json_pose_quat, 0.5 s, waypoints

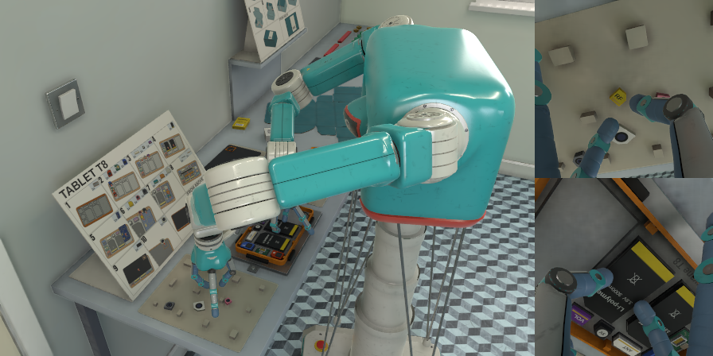R 309 16 30, 0 0 -100, 29 96 0, 30, tips 0 -22 123, 85 0 118, 0 22 123, -84 0 118. L 432 249 37, -1 -1 -100, -96 -27 1, 18, tips 0 16 123, 90 0 114, 0 -16 123, -96 0 109. Base. Camera 195 958 837, 13 -81 -57, -99 -15 -1
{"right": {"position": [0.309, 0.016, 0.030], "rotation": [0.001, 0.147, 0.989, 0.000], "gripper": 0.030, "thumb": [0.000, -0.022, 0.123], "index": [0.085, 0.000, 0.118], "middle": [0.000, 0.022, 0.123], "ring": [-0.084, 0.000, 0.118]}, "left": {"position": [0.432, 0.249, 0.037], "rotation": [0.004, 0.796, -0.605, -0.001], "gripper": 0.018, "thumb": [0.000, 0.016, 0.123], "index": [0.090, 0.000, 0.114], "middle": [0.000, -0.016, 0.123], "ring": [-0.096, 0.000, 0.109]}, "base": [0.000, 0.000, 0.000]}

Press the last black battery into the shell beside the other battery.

{"right": {"position": [0.309, 0.017, 0.014], "gripper": 0.016, "thumb": [0.000, -0.016, 0.121], "index": [0.087, 0.000, 0.117], "middle": [0.000, 0.012, 0.118], "ring": [-0.086, 0.000, 0.117]}, "left": {"index": [0.093, 0.000, 0.111], "ring": [-0.096, 0.000, 0.108]}}
